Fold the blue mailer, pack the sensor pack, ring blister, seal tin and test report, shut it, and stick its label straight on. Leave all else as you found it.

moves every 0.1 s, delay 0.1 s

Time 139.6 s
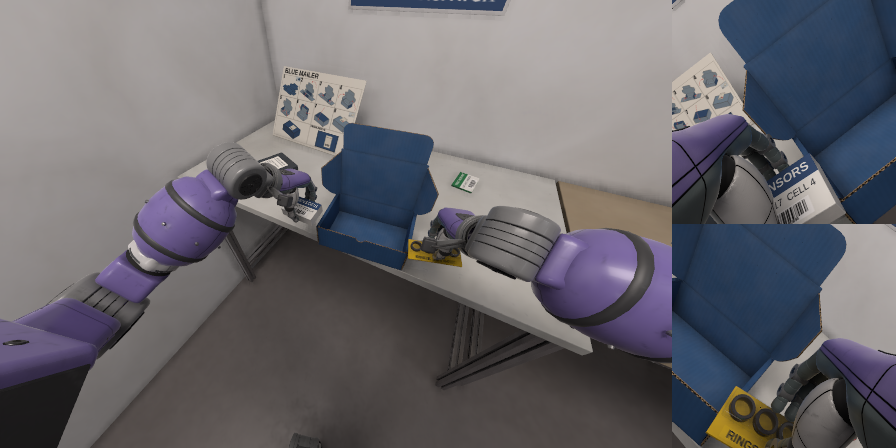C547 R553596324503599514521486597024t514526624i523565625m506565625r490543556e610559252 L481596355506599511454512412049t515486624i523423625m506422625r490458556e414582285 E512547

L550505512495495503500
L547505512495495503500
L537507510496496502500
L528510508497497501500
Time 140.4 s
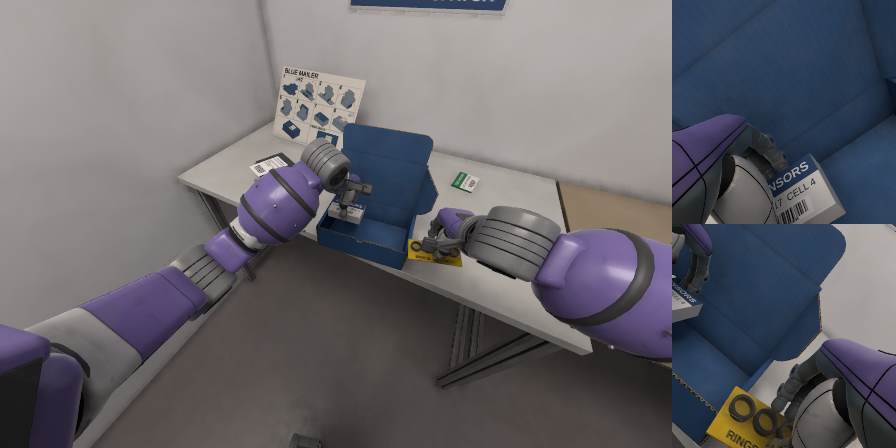C547 R553596324503599514521486597024t514526624i523565625m506565625r490543556e610559252 L508605363499600500463500407049t515486624i523423625m506422625r490458556e443583297 E512547

L501536502
L500531500
L499523500
L499517500t501489499i500506499m500506499r500499500
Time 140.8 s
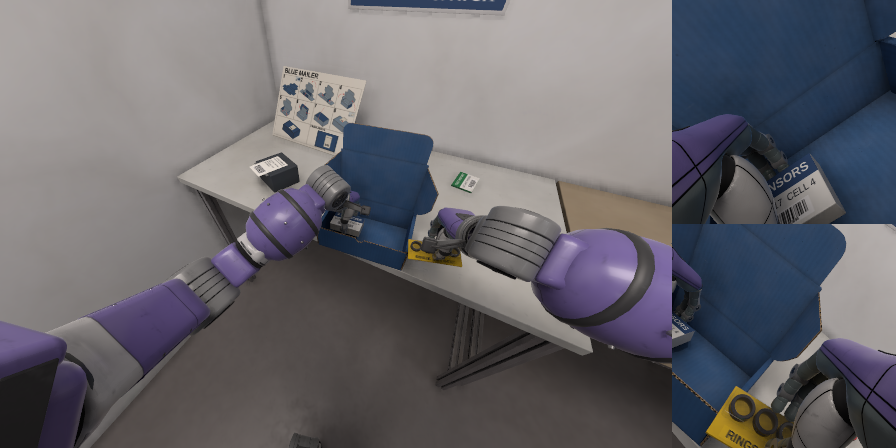C547 R553596324503599514521486597024t514526624i523565625m506565625r490543556e610559252 L509620364500600500463500407049t515486624i523423625m506422625r490458556e444587293 E512547

L500508500t500496500i500502500m500502500
Lt500501500i500499500m500499500r500501500
Lt500501500i500499500m500499500r500501500
Lt500501500i500498500m500498500
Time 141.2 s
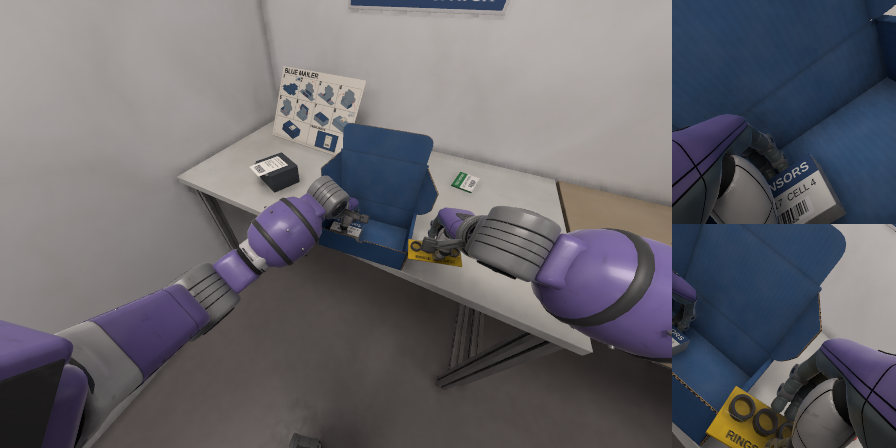C547 R553596324503599514521486597024t514526624i523565625m506565625r490543556e610559252 L509625364500600500463500407051t515488624i524422625m506422626r490457556e444588291 E512547

Lt500502500i500498500m500498500
Lt500505500i500494500m500494500r500500502
Li500494500r500501505
Lt500502500r500502506
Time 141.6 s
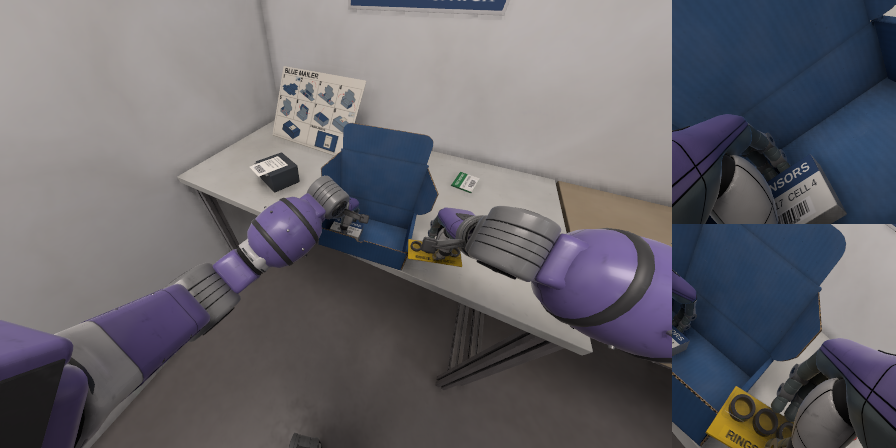C547 R553596324503599514521486597024t514526624i523565625m506565625r490543556e610559252 L509624364500600500463500407057t515491624i524419625m506418626r490458556e444588291 E512547

Lr500501506
Lr500500505
Lr500500503
Lr500500502
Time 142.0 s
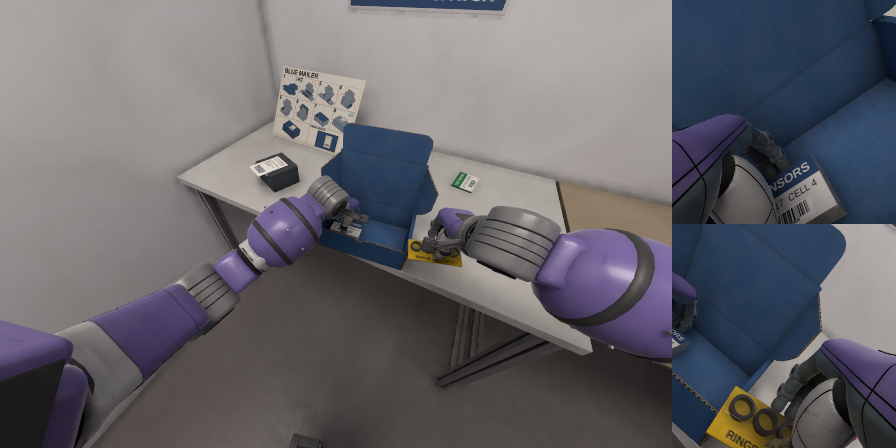C547 R553596324503599514521486597024t514526624i523565625m506565625r490543556e610559252 L509624364500600500463500407063t515493624i524415625m506415626r490460564e444588291 E512547

hold
hold
L500486499
L499471498
L499458498
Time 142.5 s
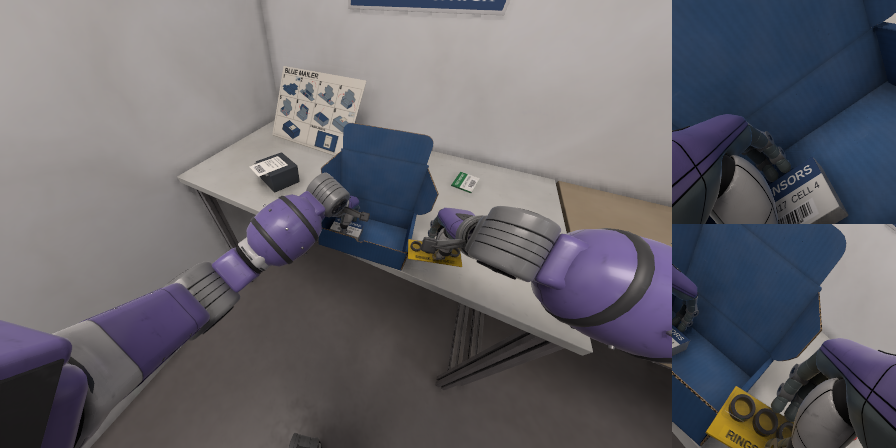C547 R553596324503599514521486597024t514526624i523565625m506565625r490543556e610559252 L509621363500600500463500407063t515493624i524415625m506415626r490460566e444588292 E512547

R499500501 L497455497e496486513
R496501505499501500500 L494461496500501500500
R491502511498502500500 L487472494501502500500
R483503521497504500500 L474482492502503499500
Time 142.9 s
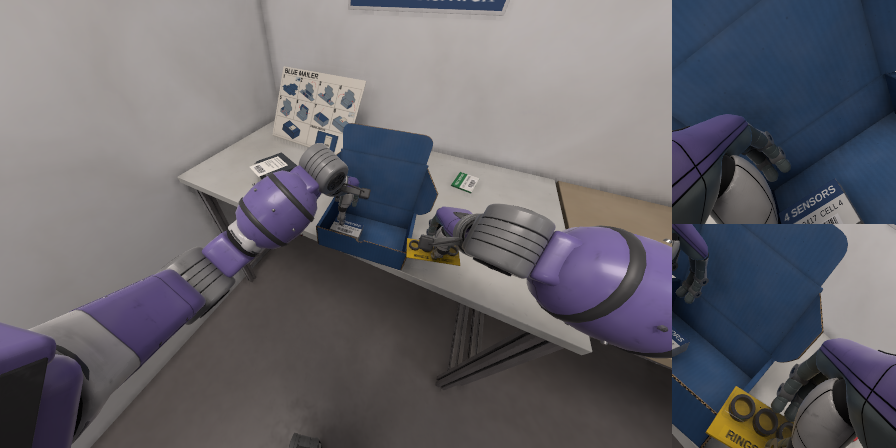C547 R552596326503599513522487597024t514526624i523565625m506565625r490543556e609559253 L507605362501600501462501407063t515493624i524414625m506415626r490460566e442583296 E512547

R476504530496505501500 L462487490504504498500
R470505539495506502500 L452490488505506498500
R467506543494507502500e457502543 L448489487506507497500
R470506540495507501500 L451490487505506497500
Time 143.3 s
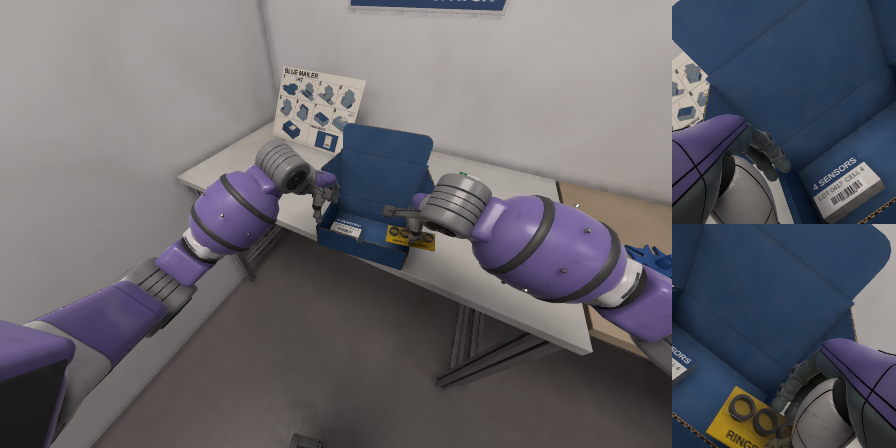C547 R542598339501600506530494595024t514526624i523565625m506565625r490543556e598563266 L491599358503600507456508411063t515493624i524414625m506415626r490460566e427583291 E512547

R475507534496505501500 L459492489504505498500
R484513525497504501500 L474495493502503499500
R492520517 L490498497
R499532512
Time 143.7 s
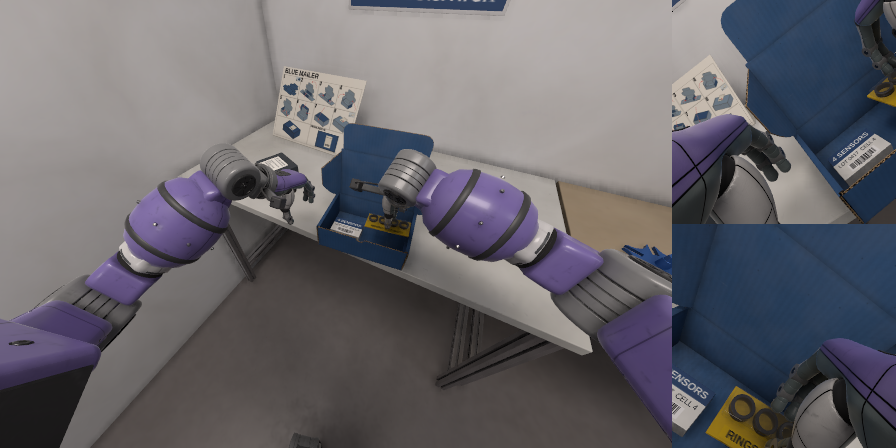C547 R533603351500600499537501593024t514526624i523565625m506565625r490543556e583563279 L477596354507599512451514414063t515493624i524414625m506415626r490460566e410581282 E512547

R502540507 L500500501500500500500
R502542503e495515494
R500537501e496512495
R500528500
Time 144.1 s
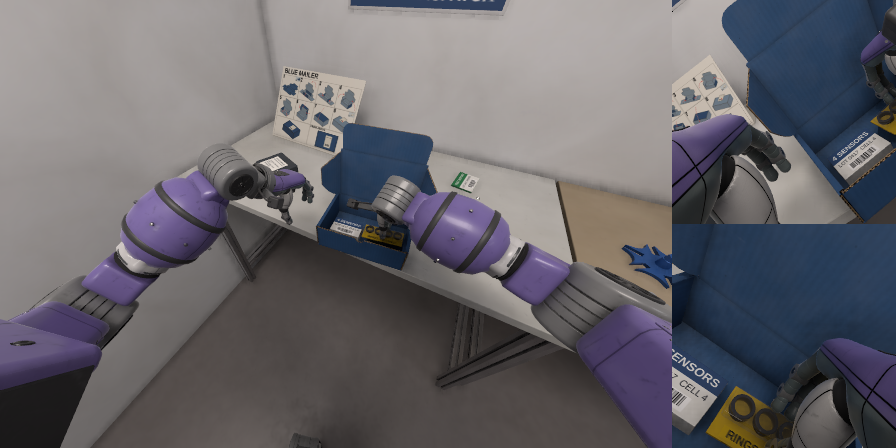C547 R533618354500600500537500593024t514526624i523565625m506565625r490543556e578568278 L476596354507599512451514414063t515493624i524414625m506415626r490460566e409581282 E512547

R500520500t501512497i500493498m500495498
R500509500t500504499i500498499m500498499
Rt500499500i500501500m500501500
R501500500t500499500i499502500m500501500
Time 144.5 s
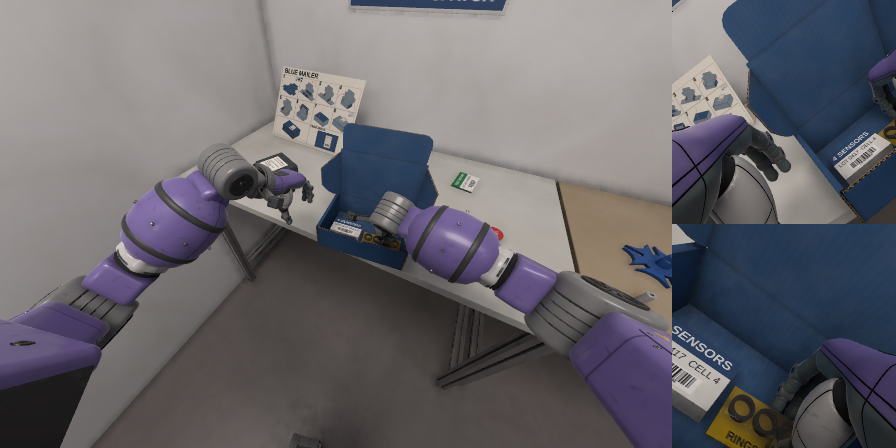C547 R533625354500600500537500593025t514525624i524565625m507566625r490543556e577571277 L476596354507599512451514414063t515493624i524414625m506415626r490460566e409581282 E512547

Rt500499500i499502500m500502500
Rt500498500i500502500m500502500
R500500500t500495500i500506500m500506500r500499502
Rt501496500r500499505
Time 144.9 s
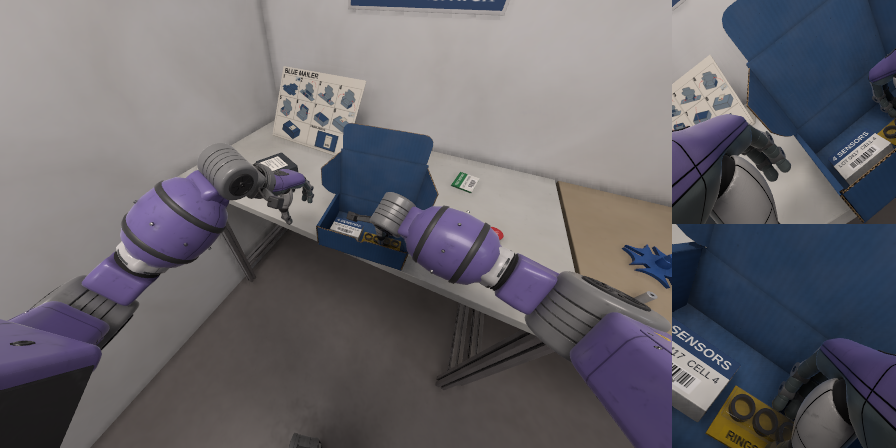C547 R533625354500600500537500593030t514523624i523568625m507569625r490543556e577571277 L476596354507599512451514414063t515493624i524414625m506415626r490460566e409581282 E512547

Rt501498500i500504500r500497506
Rr500498506
Rr500499505
hold
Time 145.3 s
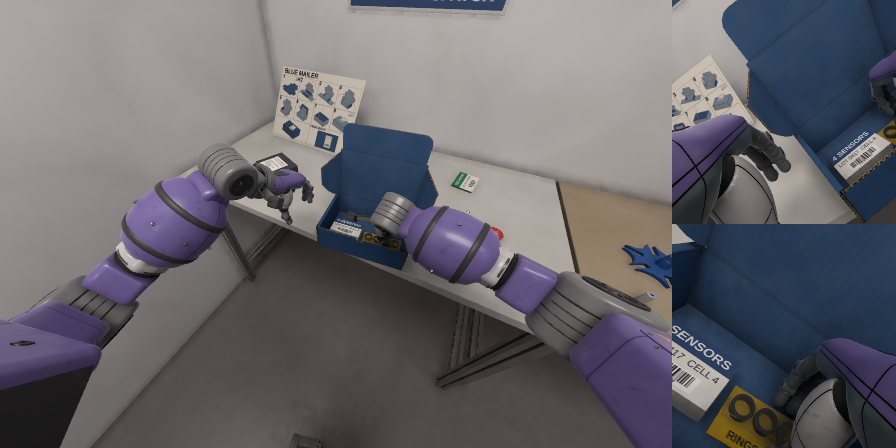C547 R533625354500600500537500593038t515520624i523573625m507573625r490540563e577571277 L476596354507599512451514414063t515493624i524414625m506415626r490460566e409581282 E512547

Rr500500502
hold
hold
R500487499
R499473498
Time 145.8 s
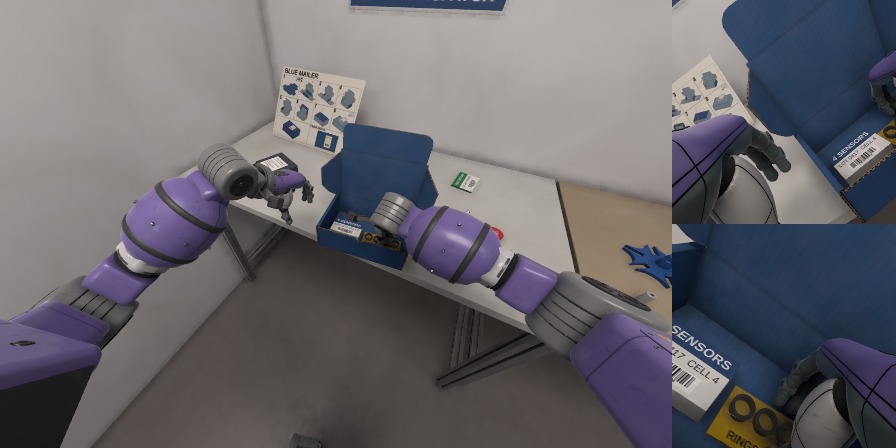C547 R533625354500600500537500593038t515520624i523573625m507573625r490540566e577571277 L476596354507599512451514414063t515493624i524414625m506415626r490460566e409581282 E512547

R499459497
R499457496t500497500i501503500m500503500e507482507
R500462495t500492500i501508500m500508500
R503474492t500487500i500513500m500513500
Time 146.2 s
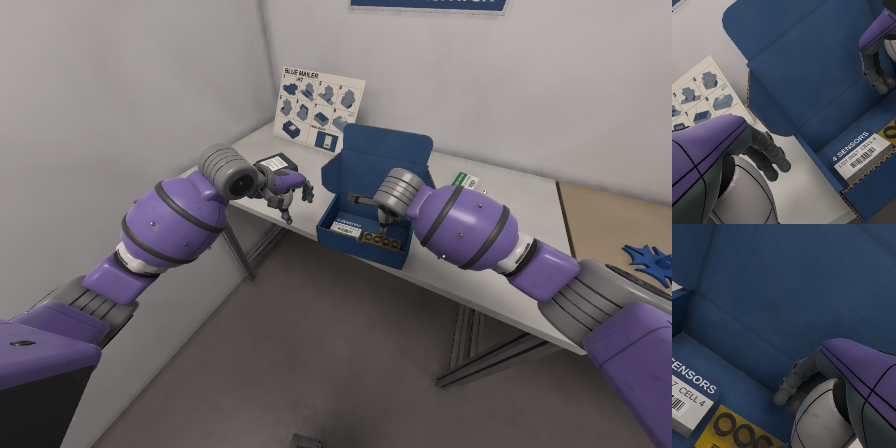C547 R533609353500600501537499593041t515519624i524575625m507575625r490540566e580567278 L476596354507599512451514414063t515493624i524414625m506415626r490460566e409581282 E512547

R508488486499501500500t500488500i500512500m500512500
R513495480500502500500
R519503469499502500500
R524506461499502500500
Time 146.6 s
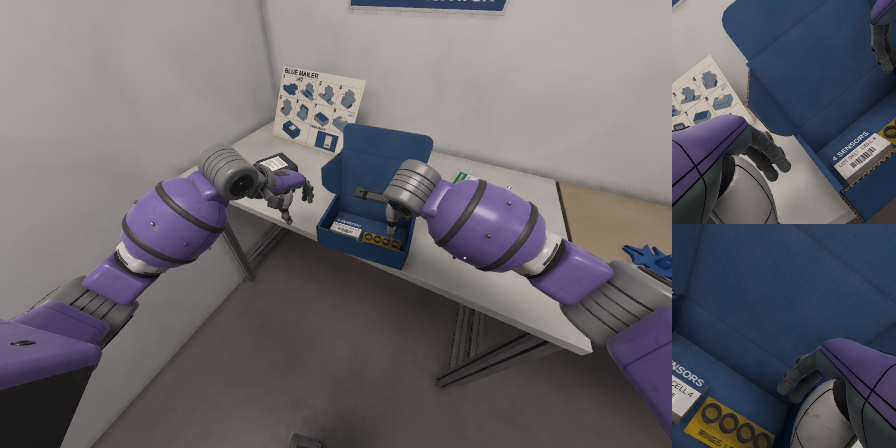C547 R536604346500600501538500592067t515506624i524588626m507588625r490540566e585565276 L476596354507599512451514414063t515493624i524414625m506415626r490460566e409581282 E512547

R528507462500503500500e532502471
R532507467500503500500
R534507479499502500500
R538507489499502500500 L500500500
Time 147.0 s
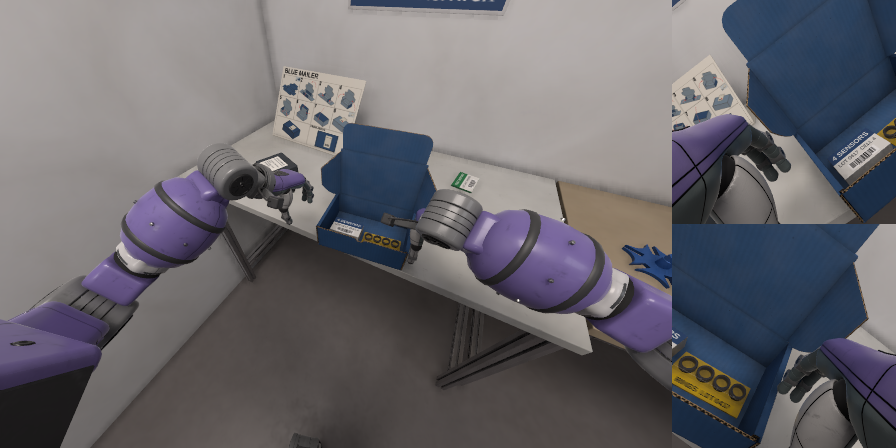C547 R548607331500600501541499591068t515505624i524588626m507589625r490540566e597566265 L476596354507599512451514414063t515493624i524414625m506415626r490460566e409581282 E512547

R542505502
R545504511500502500500
R548503519e514487489
R548504523
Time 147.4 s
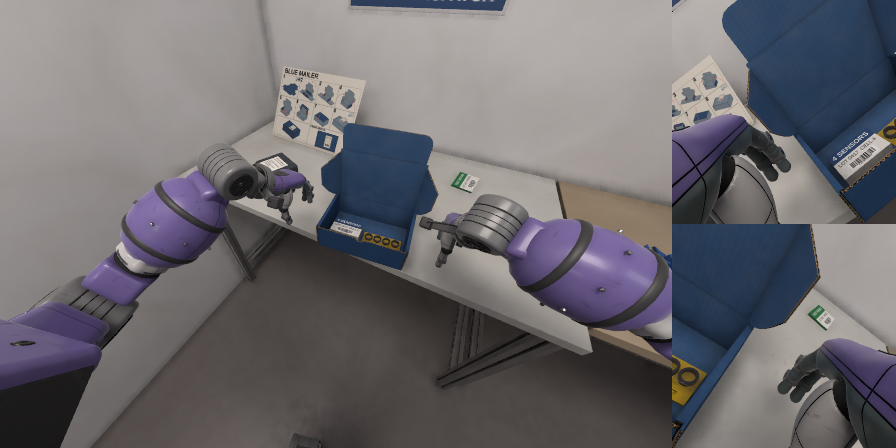C547 R565609333500600500544500590068t515505624i524588626m507589625r490540566e606563255 L476596354507599512451514414063t515493624i524414625m506415626r490460566e409581282 E512547

R548503525500501500500
R548503525500502500500
R548503524
R547503524
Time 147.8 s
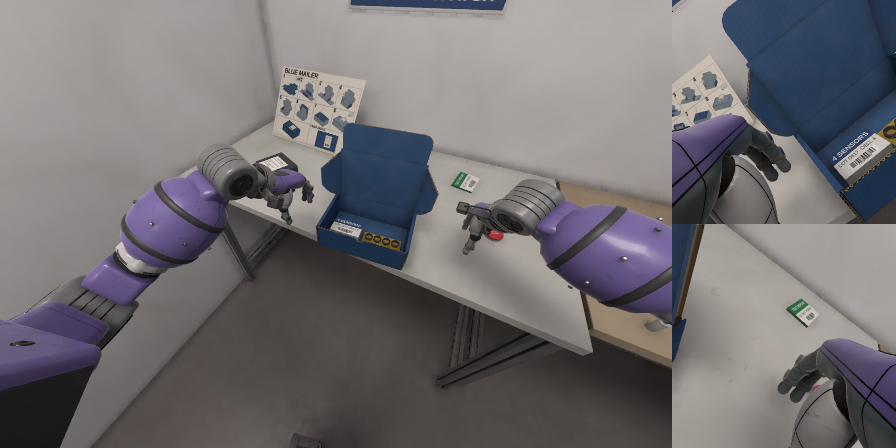C547 R586610343500600499545501589068t515505624i524588626m507589625r490540566e609559253 L476596354507599512451514414063t515493624i524414625m506415626r490460566e409581282 E512547

R549503524501501500500
R548503524501502500500
R548503525e493493516
R545503524500501499500
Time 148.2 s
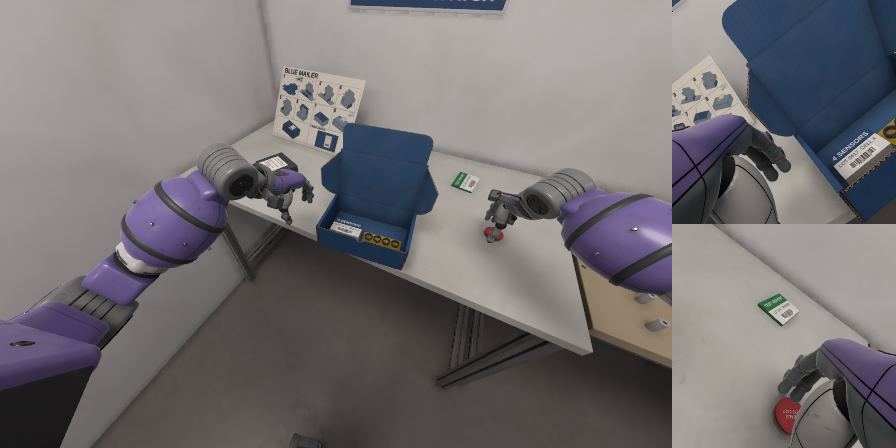C547 R606611352499600500547501588068t515505624i524588626m507589625r490540566e608558255 L476596354507599512451514414063t515493624i524414625m506415626r490460566e409581282 E512547

R540502521
R530503516501501499500
R517501510
hold
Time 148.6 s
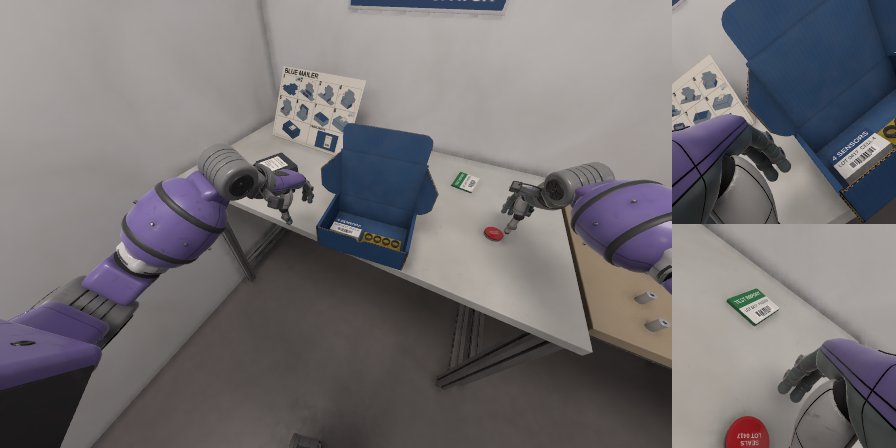C547 R621612360500600500548500588068t515505624i524588625m507589625r490540566e604556263 L476596354507599512451514414063t515493624i524414625m506415626r490460566e409581282 E512547

R500500500
R500501500500500500500
R500501500
hold
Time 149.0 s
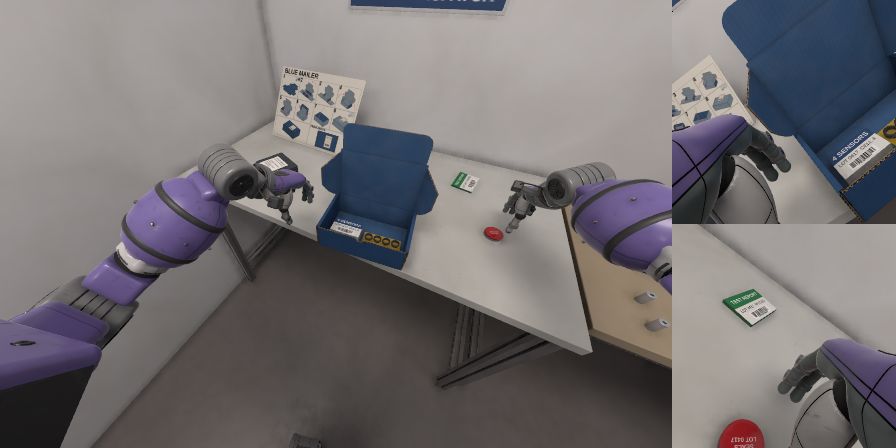C547 R622613360500600500548500588068t515505624i524588625m507589625r490540566e603555264 L476596354507599512451514414063t515493624i524414625m506415626r490460566e409581282 E512547

hold
hold
R495511500
R492521500
R493525500
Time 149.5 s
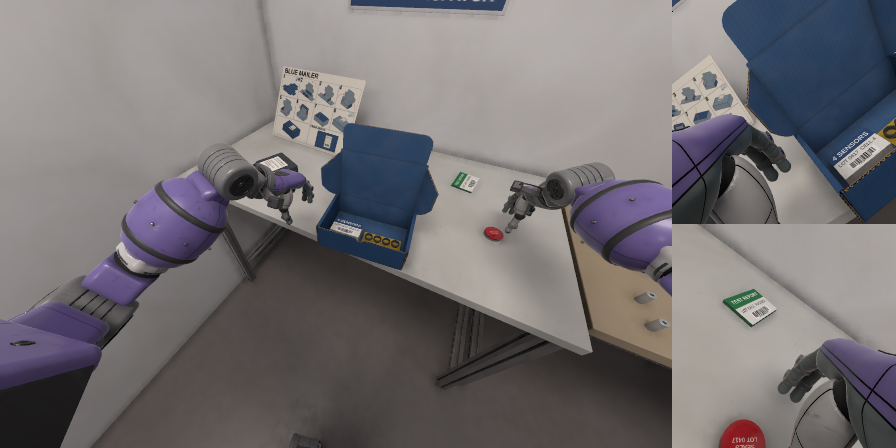C547 R621614361500600500548500588068t515505624i524588625m507589625r490540566e603556265 L476596354507599512451514414063t515493624i524414625m506415626r490460566e409581282 E512547

R497523500
R499522499
R500520499
R500513500
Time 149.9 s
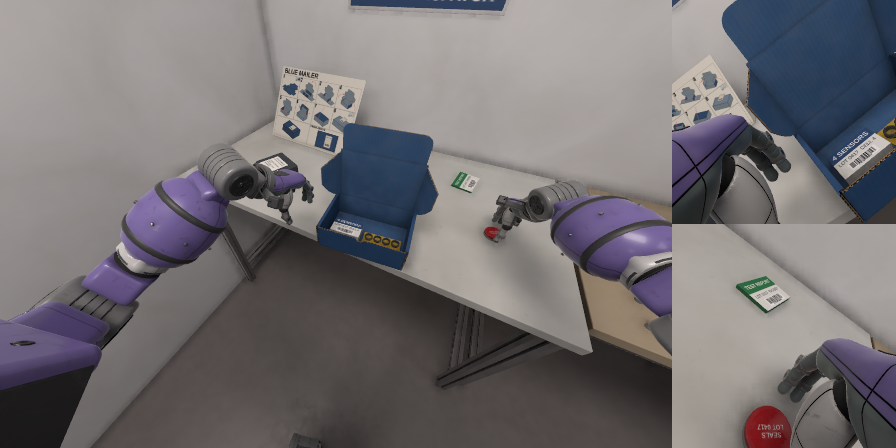C547 R619624360500600500548500588068t515505624i524588625m507589625r490540566e600560266 L476596354507599512451514414063t515493624i524414625m506415626r490460566e409581282 E512547

hold
hold
Rt500504500i500498500m500497500
Rt500509500i500492500m500491500
Rt500513500i500488500m500488500
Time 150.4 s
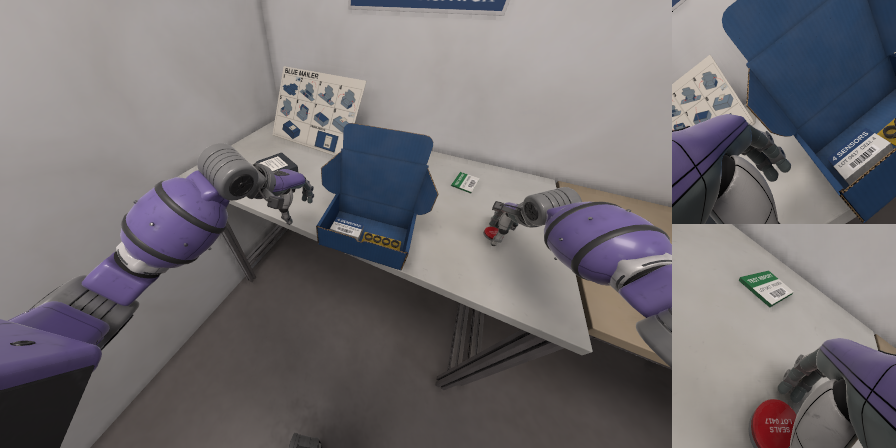C547 R619627360500600500548500588067t515506624i524588625m506588625r490540566e599562266 L476596354507599512451514414063t515493624i524414625m506415626r490460566e409581282 E512547

Rt500512500i500488500m500488500
Rt500506500i500494500m500497500
Rt501504500i499499500m500499500
Rt501509499i499497499m500497499r500500497
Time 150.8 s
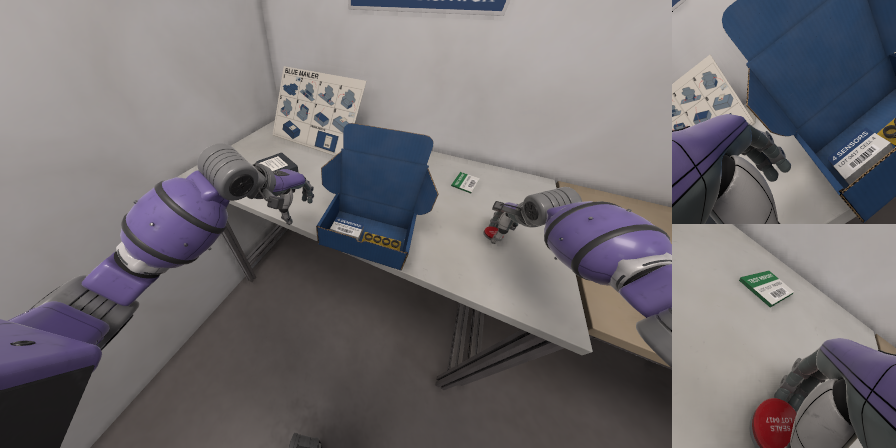C547 R619627360500600500548500588047t515515625i524577626m506577625r490540566e599562266 L476596354507599512451514414063t515493624i524414625m506415626r490460566e409581282 E512547

Rt501513498i499495499m500495499
Rr500500497
Rt501515497i499491499m500492498r500500497
hold
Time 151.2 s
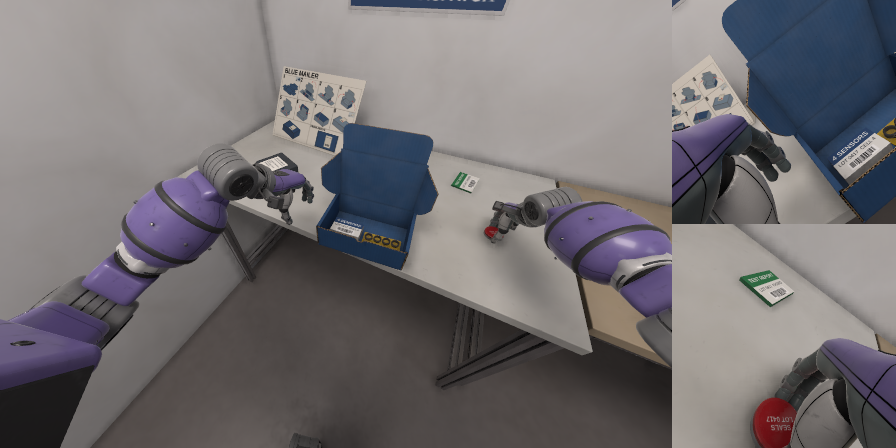C547 R619627360500600500548500588045t515517624i524577625m506577625r490540563e599562266 L476596354507599512451514414063t515493624i524414625m506415626r490460566e409581282 E512547

Rt501514498r500500497
Rr500501497
R500499500
R500488500
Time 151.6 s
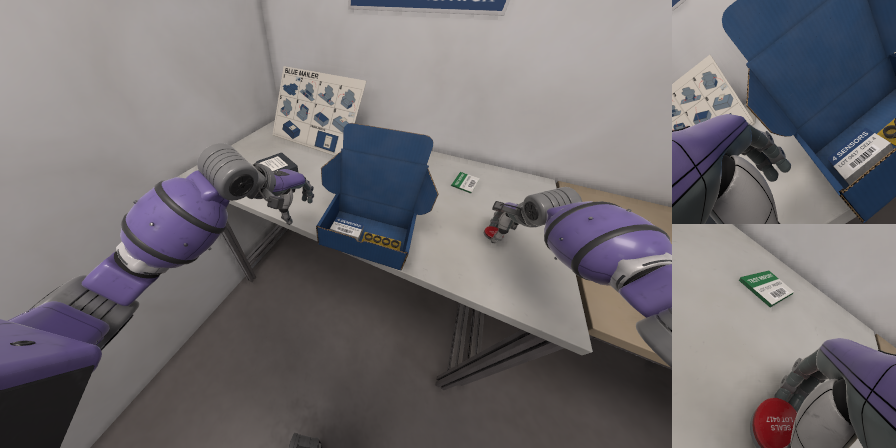C547 R619627360500600500548500588045t515517624i524576625m506576625r490541559e599562266 L476596354507599512451514414063t515493624i524414625m506415626r490460566e409581282 E512547

R500475500t501515498r500501498
R500464500
R498463498e513484494
R492468496500499500500r500501499e513486492
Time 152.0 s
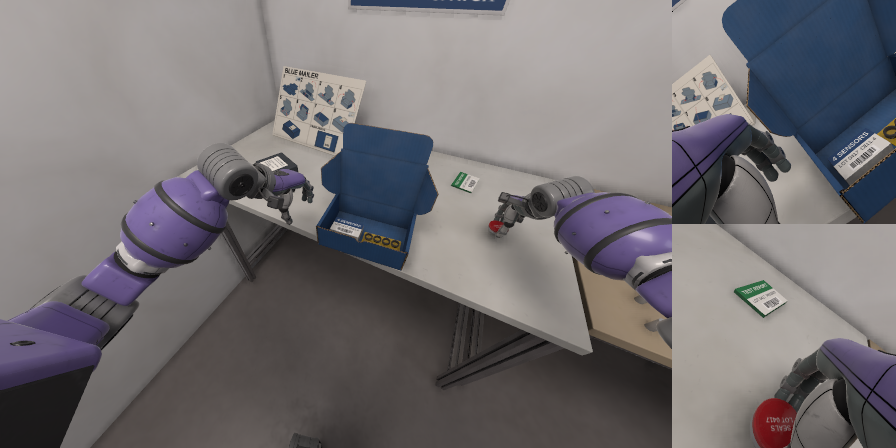C547 R619618360500600500548500588045t515516624i524576625m506576625r490542557e602559264 L476596354507599512451514414063t515493624i524414625m506415626r490460566e409581282 E512547

R486476492500498500500
R476485486501497500500
R467489481502496500500
R458491476502495499500
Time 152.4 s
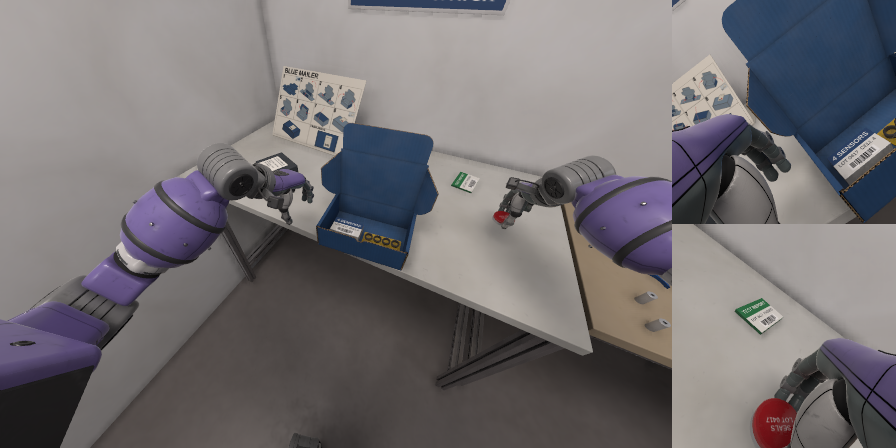C547 R613607357501600501546499589045t515516624i524576625m506576625r490543556e607555259 L476596354507599512451514414063t515493624i524414625m506415626r490460566e409581282 E512547

R454491474502495499500
R452492473502495499500
R453492474502495500500
R452492473502494500500e505499491
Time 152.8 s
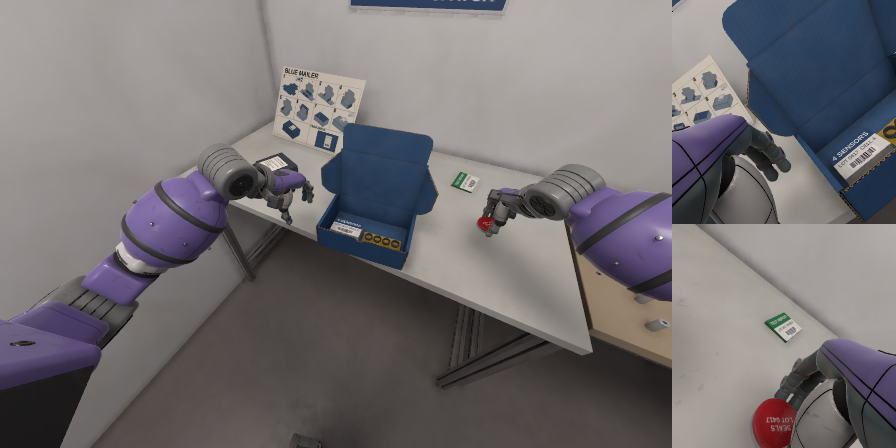C547 R595604347502600505540494592045t515516624i524576625m506576625r490543556e612556251 L476596354507599512451514414063t515493624i524414625m506415626r490460566e409581282 E512547

R452492473502494500500
R452492473502494499500
R453491474502494499500
R453492474502495499500
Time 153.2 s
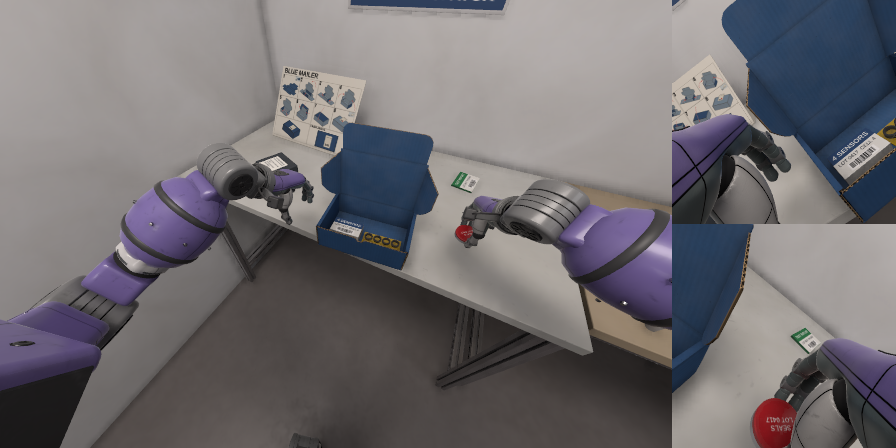C547 R575600336503600509532490594045t515516624i524576625m506576625r490543556e613556248 L476596354507599512451514414063t515493624i524414625m506415626r490460566e409581282 E512547

R454492475502495500500
R461493479502495500500
R470495483501496500500e493503509
R483498490
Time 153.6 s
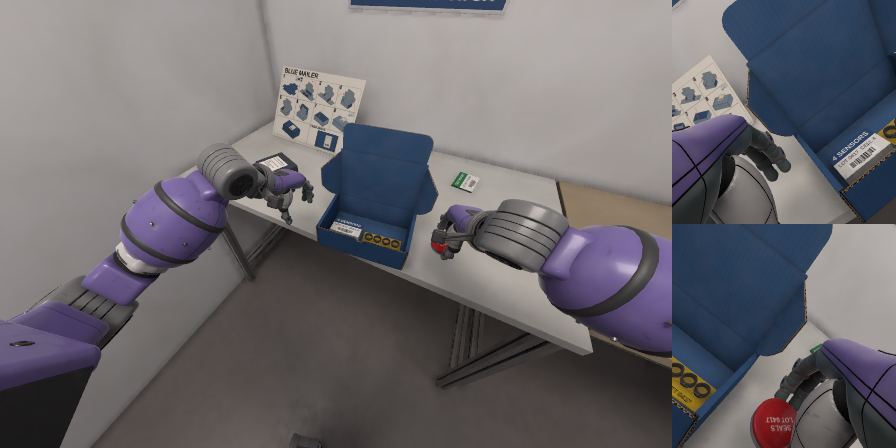C547 R557596326503599513525486596045t515516624i524576625m506576625r490543556e610560250 L476596354507599512451514414063t515493624i524414625m506415626r490460566e409581282 E512547

hold
R499500500
hold
R499500502
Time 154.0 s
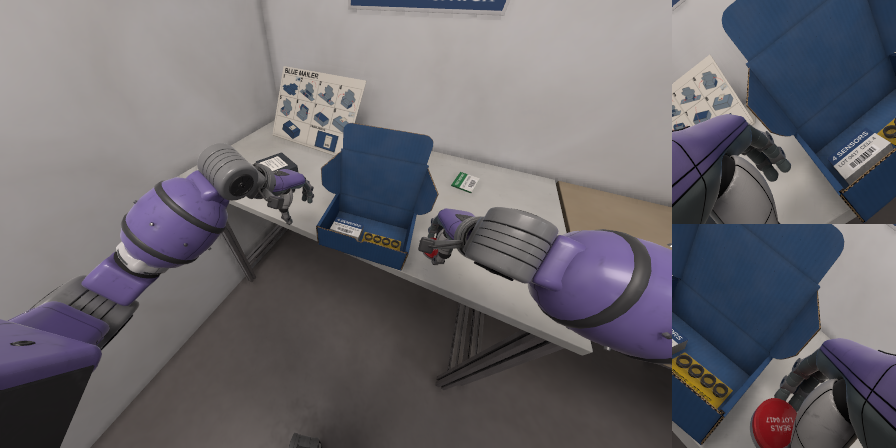C547 R553596324503599513524486596045t515516624i524576625m506576625r490543556e609560252 L476596354507599512451514414063t515493624i524414625m506415626r490460566e409581282 E512547

R493502510499501500500t500515498i500493499m500493499
R486503519497503500500
R478505530496504501500
R473506537495505502500
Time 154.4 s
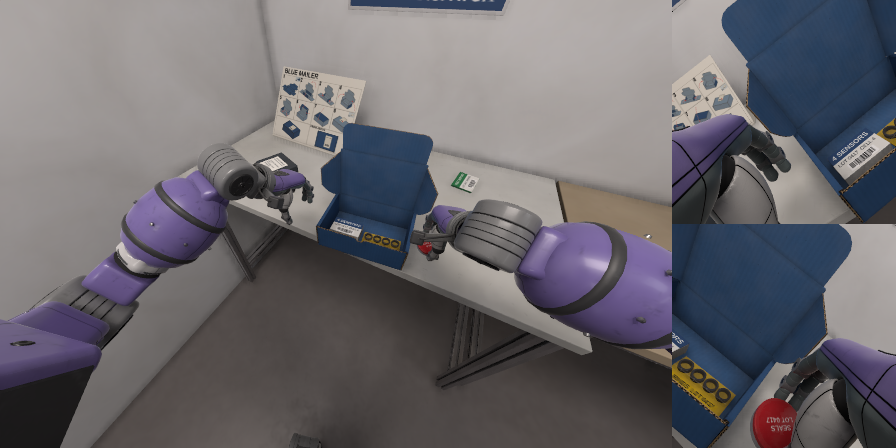C547 R550597328503599511525488596044t514517624i524576625m506576625r490543556e605561257 L476596354507599512451514414063t515493624i524414625m506415626r490460566e409581282 E512547

R471507540495506502500
R471507539495506502500
R475508534496505501500e464499530
R481508527497504501500e472497522
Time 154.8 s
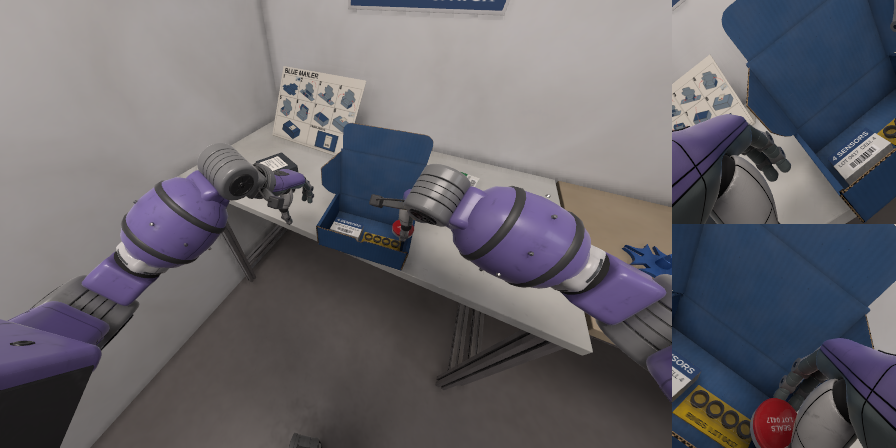C547 R539600343501600503533497594044t514517624i525576625m507576625r490543556e590564273 L476596354507599512451514414063t515493624i524414625m506415626r490460566e409581282 E512547

R489513519
R495520514499502500500
R499530509500501500500
R501536507t502515497
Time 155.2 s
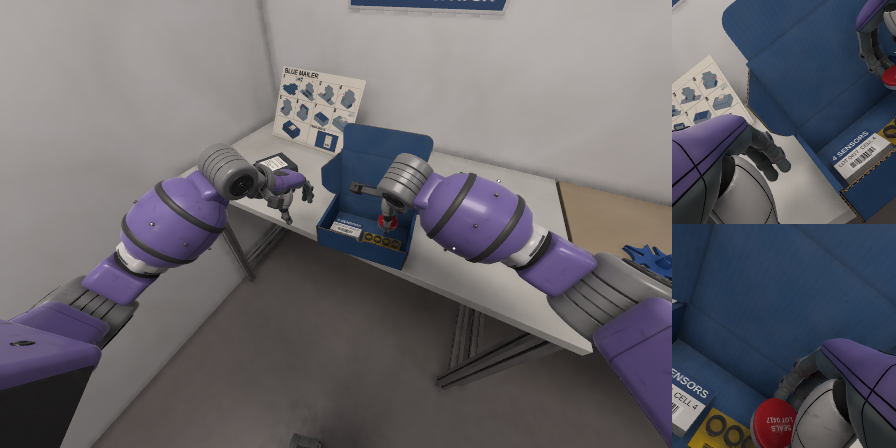C547 R533605352500600499537501593044t514517624i525576625m507576625r490543556e581564279 L476596354507599512451514414063t515493624i524414625m506415626r490460566e409581282 E512547

R502535503
R501529501
R500522500
R500516500t502511499i499494500m500494499
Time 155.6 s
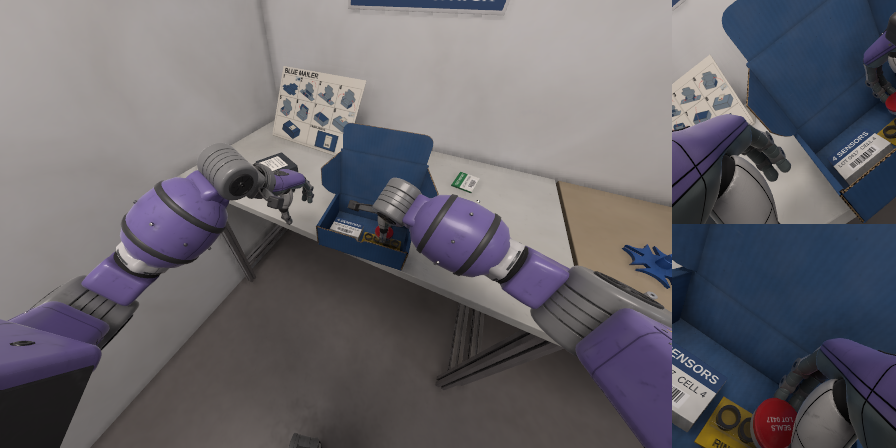C547 R534619354500600499537500593044t514517624i525576625m507576625r490543556e578570277 L476596354507599512451514414063t515493624i524414625m506415626r490460566e409581282 E512547

R500508500t501504500i500498500m500498500
R500503499t500499500i500501500m500501500
Rt499499500
Rt500499500i500502500m500502500
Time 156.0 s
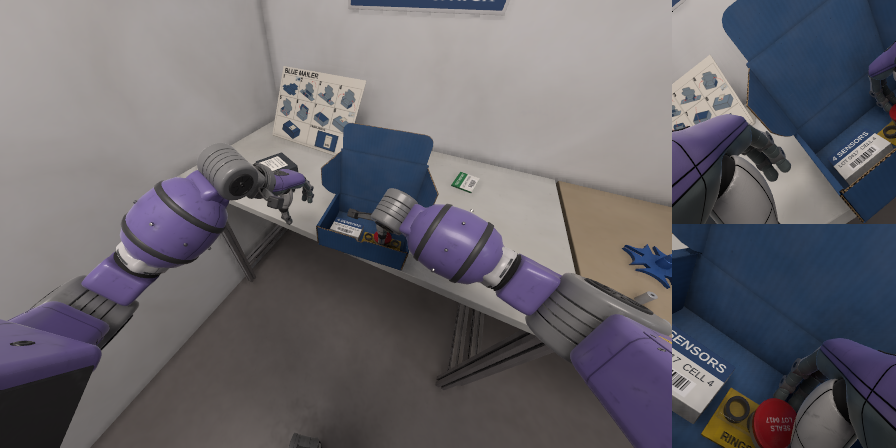C547 R533623354500600500537500593047t514515624i525577626m507577626r490543556e577572276 L476596354507599512451514414063t515493624i524414625m506415626r490460566e409581282 E512547

Rt500498500i500502500m500502500
Rt500496500i500504500m500505500r500499502
Ri499504500r500499505
Rt501498500r500499505
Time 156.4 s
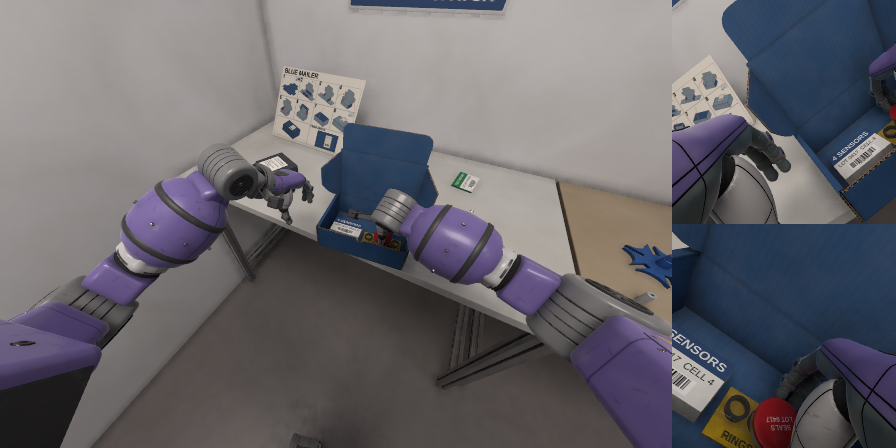C547 R533623353500600500537500593052t514513624i525580626m507580626r490543556e578572276 L476596354507599512451514414063t515493624i524414625m506415626r490460566e409581282 E512547

Ri499501500r500499506
Rr500499505
Rr500499504
hold
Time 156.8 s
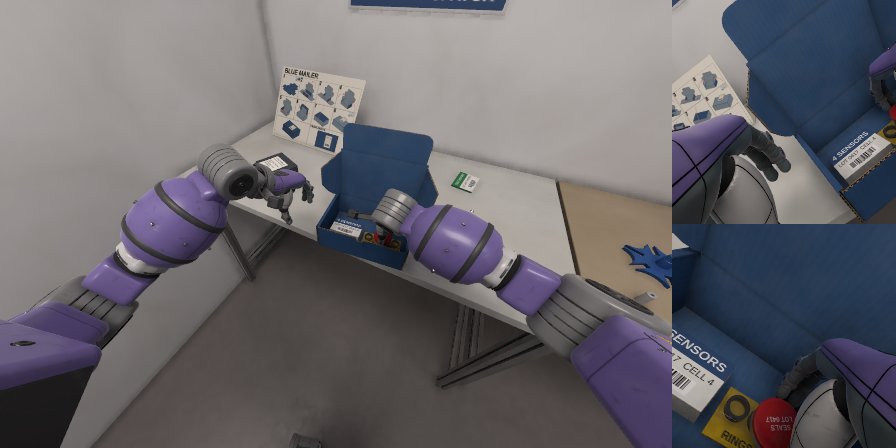C547 R533623353500600500537500593056t515511624i524582626m507583626r490541563e578572276 L476596354507599512451514414063t515493624i524414625m506415626r490460566e409581282 E512547

hold
R500487500r500500501e504492503 L489498495498496501500
R499474499e506487505 L477496491496492502500
R499462497e507484506 L468494487495489502500
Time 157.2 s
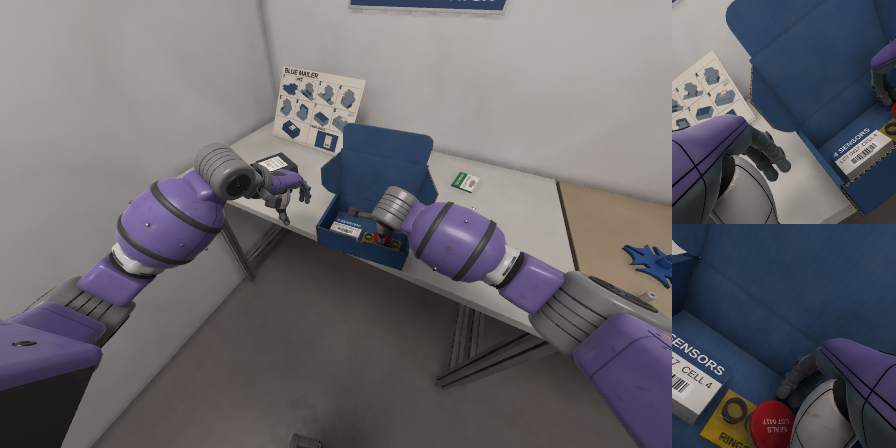C547 R533619353500600500537500593057t515511624i524582626m507583626r490540566e578571276 L473595353506599511454512412063t515493624i524414625m506415626r490460566e408581281 E512547

R499460495t500497500i500503500m500503500 L465494485494487502500
R502465494500498500500t500492500i500508500m500508500 L467494485494488502500
R505477490500496500500t500487500i500513500m500513500 L472495488494490502500
R510490483499493500500t500487500i500512500m500512500 L480497491496493502500
